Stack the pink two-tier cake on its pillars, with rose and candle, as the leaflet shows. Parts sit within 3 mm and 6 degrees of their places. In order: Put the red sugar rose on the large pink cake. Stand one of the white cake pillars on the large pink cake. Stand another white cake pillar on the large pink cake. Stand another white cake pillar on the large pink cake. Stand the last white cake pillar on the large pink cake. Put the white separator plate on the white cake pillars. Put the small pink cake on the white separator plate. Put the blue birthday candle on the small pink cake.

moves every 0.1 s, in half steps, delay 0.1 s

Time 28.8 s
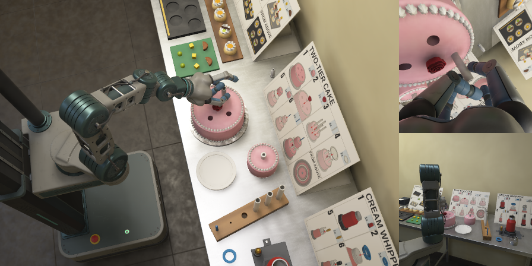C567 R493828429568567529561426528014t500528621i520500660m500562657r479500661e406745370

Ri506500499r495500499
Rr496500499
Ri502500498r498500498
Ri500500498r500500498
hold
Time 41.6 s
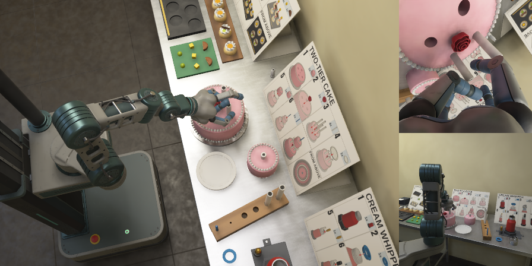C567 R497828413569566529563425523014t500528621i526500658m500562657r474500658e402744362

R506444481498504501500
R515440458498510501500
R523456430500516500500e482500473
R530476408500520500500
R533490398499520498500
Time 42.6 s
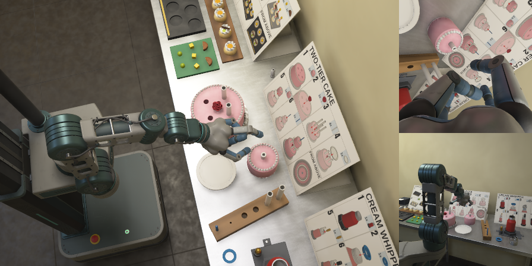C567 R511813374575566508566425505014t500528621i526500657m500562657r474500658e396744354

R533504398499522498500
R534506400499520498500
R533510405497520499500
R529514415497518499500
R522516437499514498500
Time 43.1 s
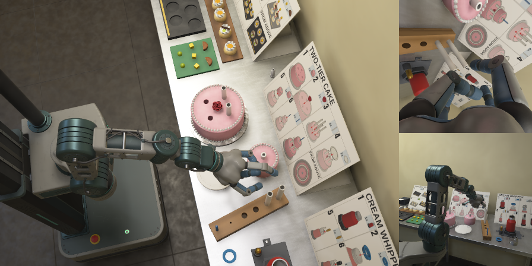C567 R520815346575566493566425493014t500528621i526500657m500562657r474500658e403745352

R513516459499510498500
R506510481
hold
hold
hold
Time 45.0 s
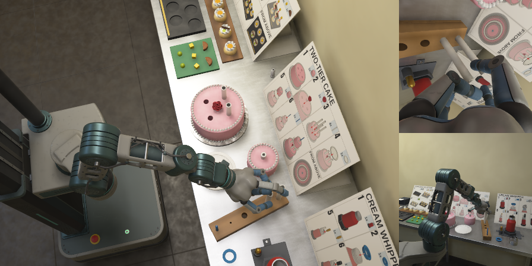C567 R527829338575565488565424490014t500528621i526500657m500562657r474500658e417749350

hold
Ri493500501r507500501
hold
Ri493500501r507500501
Ri493500500r507500500
Ri493500500r507500500
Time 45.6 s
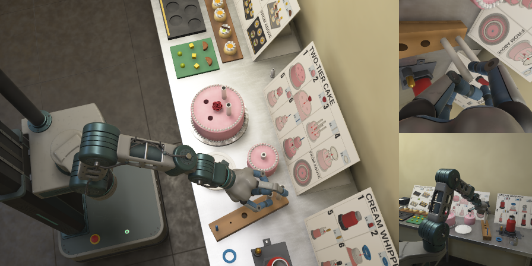C567 R527829338575565488565424490014t500528621i519500658m500562657r480500659e417749350

Ri493500500r509500499
Ri493500500r509500498
Rr511500496
R500502500i490500498r511500496
Ri489500496
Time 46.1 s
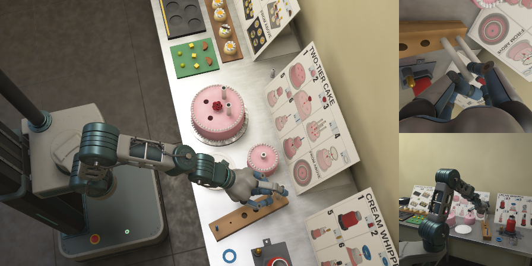C567 R527829338575565488565424490014t500528621i517500661m500562657r485500660e417749350

hold
hold
R500482500
R500460500
R498436505500498500500
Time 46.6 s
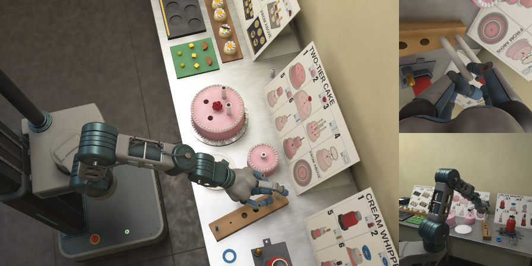C567 R527826338575565488565424490014t500528621i516500661m500562657r484500661e416749350

R493426511498496501500
R484422531496492499500e454488502
R470424553496486499500
R459436568494484500500
R455450580494484500500
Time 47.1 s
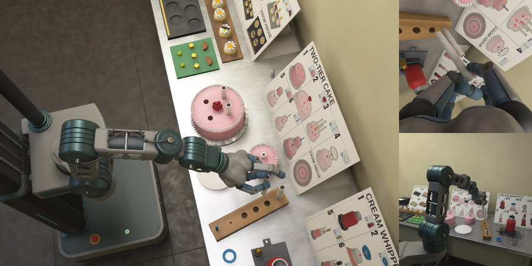C567 R522806346576565492565424497014t500528621i516500661m500562657r484500661e405746351

R453462587494484500500
R451470588496484499500
R450478591496484499500
R449482593494486500500
R449486593494486500500
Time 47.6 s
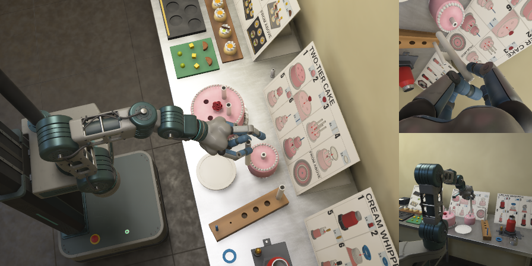C567 R509798370577564500563424511014t500528621i516500661m500562657r484500661e391744353

R449488593494484500500
R449492593494484500500
R449494593494484500500
R450498595494484500500
R447500594494484500500
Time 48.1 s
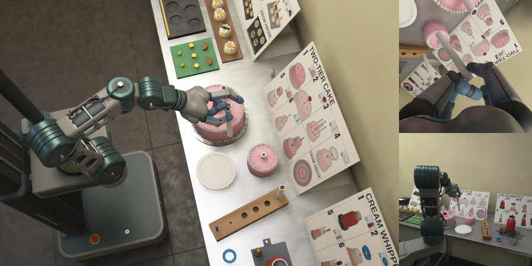C567 R495794396577563508560424524014t500528621i516500661m500562657r484500661e387746351

R447504594494486500500e541500502
R450508595494486500500
R450512595494484500500
R451518593493484498500
R455530580493486498500
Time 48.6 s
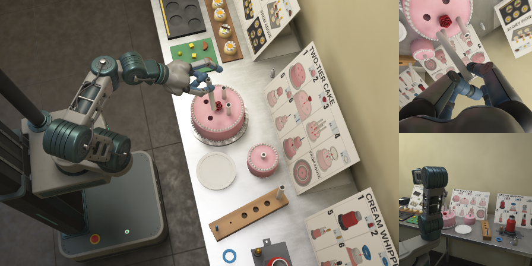C567 R480796421575564516555425537014t500528621i516500661m500562657r484500661e397747353

R464540564496488499500
R479544535
R493538511498498501500
R498522501
hold
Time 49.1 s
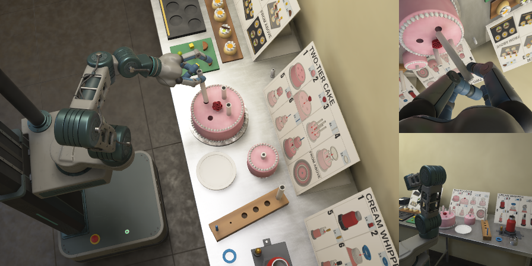C567 R474806432575564518552426543014t500528621i516500661m500562657r484500661e403746361

R500500500
hold
hold
R501504497503500501500
R501508497505500502500
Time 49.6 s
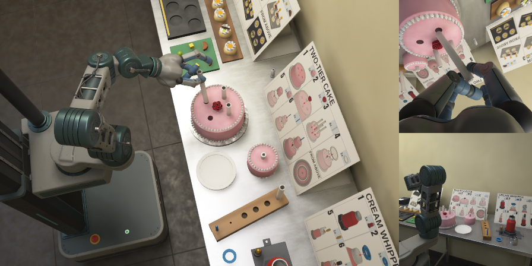C567 R474807432575564519552426543014t500528621i516500661m500562657r484500661e403746361

R501510497
R500510500
R499508503
R498504505
R498502505503500501500
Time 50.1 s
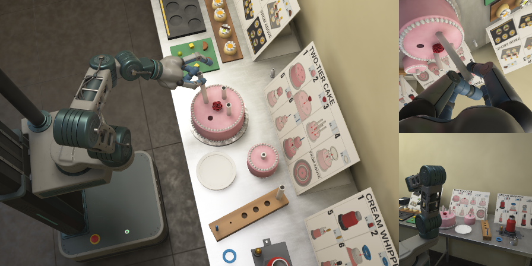C567 R474809432574564520553426542014t500528621i516500661m500562657r484500661e402746360

R499502503505500502500
R505500490510500505500
R511498477518498508500
R514498467523498511500
R514500467523500511500
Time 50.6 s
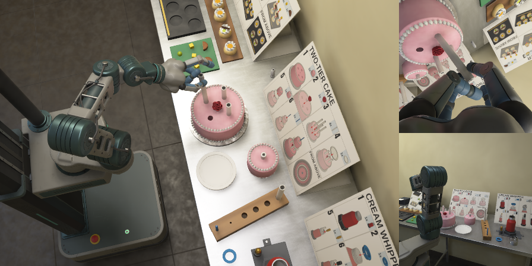C567 R475809430571565527556425534014t500528621i516500661m500562657r484500661e399746356

R511502477516500509500
R505502485510498505500
R502502493
hold
hold
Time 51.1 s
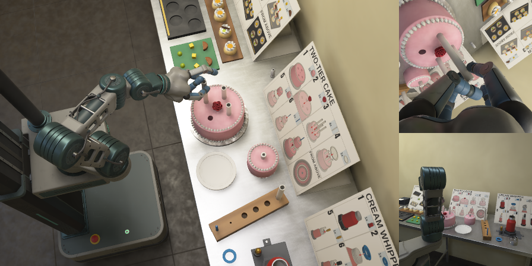C567 R477810426567565534560424526014t500528621i516500661m500562657r484500661e392747350

R500516500e508494505
R500532500e512488509
R500542500e514488516
R500546500
R499550498
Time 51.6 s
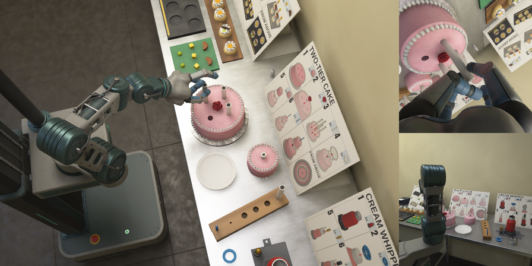C567 R477817426567566534560425526014t500528621i516500661m500562657r484500661e394745352

R500550500
R500542500
R499530498
R499516498
hold
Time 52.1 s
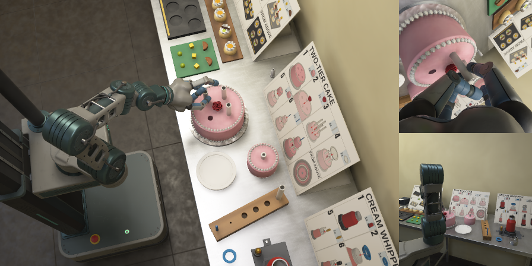C567 R477828426567565534560424526014t500528621i516500661m500562657r484500661e397744357

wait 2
Ri507500500r493500500
hold
Ri507500500r493500500
Ri507500500r493500500
Ri507500499r494500499
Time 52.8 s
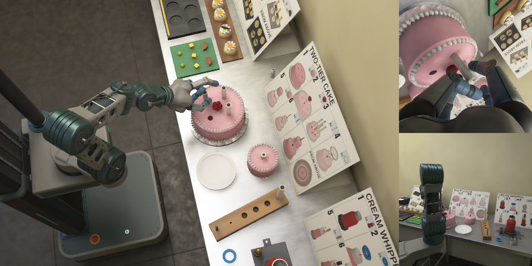C567 R477828426567566534560424526014t500528621i522500661m500562657r478500661e397744358

Rr495500499
Ri503500499r497500499
Ri500500498r500500498
Ri498500498r501500498
Ri498500498
hold
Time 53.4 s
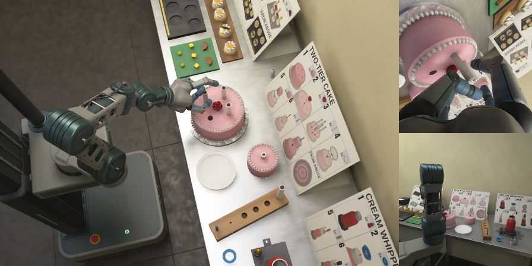C567 R477828426567566534560424526014t500528621i527500659m500562657r473500658e397744358

hold
R500480500
R502458499500502500500
R510444486500504500500
R521440469500508500500e480498473
R538454441500512500500
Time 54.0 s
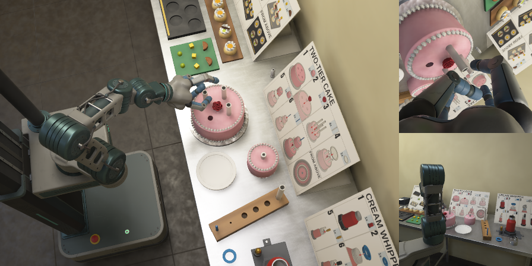C567 R478820424568565533560424526014t500528621i526500658m500562657r474500658e395745354

R551474424500516500500
R556488416498516501500
R558490415497516499500
R558492413499518498500e504500499
R558496413500518500500
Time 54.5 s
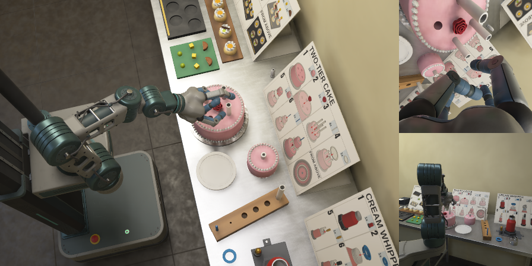C567 R492813404572566523563425518014t500528621i526500658m500562657r474500658e390744351

R555498412500518500500
R558498415499518498500
R558500413499518498500
R557502411499518498500
R558504413499518498500
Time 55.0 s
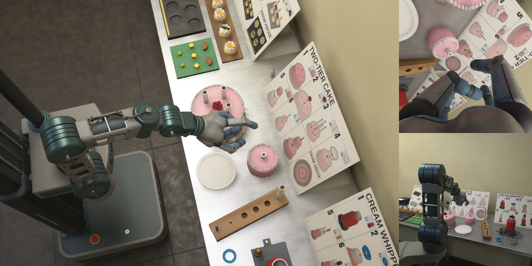C567 R508812380575566511565425507014t500528621i526500658m500562657r474500658e395744352

R556504416499518498500
R556506414499518498500
R556508416499516498500
R554512421497516499500
R547514430498516501500
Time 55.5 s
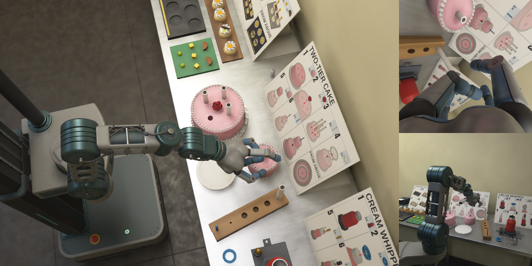C567 R523814356576565498565424497014t500528621i526500658m500562657r474500658e407747351

R535516449500512500500
R523516468499508498500
R510510486
hold
hold
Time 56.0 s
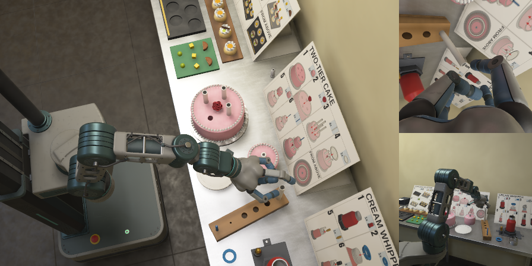C567 R532818344575565491565424492014t500528621i526500658m500562657r474500658e415749350

hold
R513512500
R522524496
R525536497
R518540498
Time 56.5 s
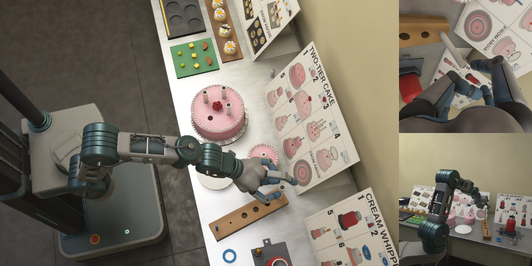C567 R534821343575565490565424492014t500528621i526500658m500562657r474500658e418751350

R510540498
R504532499
R500516500
hold
R500500500
